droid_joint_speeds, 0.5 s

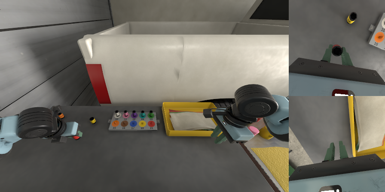R joints 96 66 -64 129 87 -100 -30, 393 -296 128, -1 0 -100, 100 0 -1, 15. L joints 103 74 -87 131 63 -78 68, 437 332 71, 31 5 -95, 14 -99 0, 28. Torso joints 400. Base. Head 0 40. Camera 201 0 514, 77 0 -64, 0 -100 0

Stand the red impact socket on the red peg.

[0.00, 0.00, 0.00, 0.00, 0.00, 0.00, 0.00, 0.86, 0.12, -0.58, 0.03, -0.11, 0.06, -0.25, 0.22, 0.81, 0.000, 0.000, 0.000, 0.000, 0.00, 0.00]
